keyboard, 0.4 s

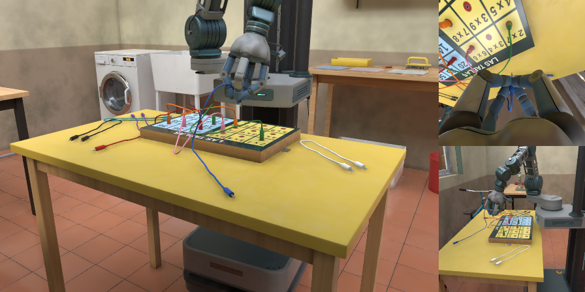R 52 177 989, -26 95 -19, -25 -26 -93, 10, tips 0 -12 153, 9 0 152, 0 17 155, -17 0 157. Base. Camera 349, 0 31 95, 100 1 0

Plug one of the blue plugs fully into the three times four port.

> d8 f43 w63 k2 q4 j6 x10
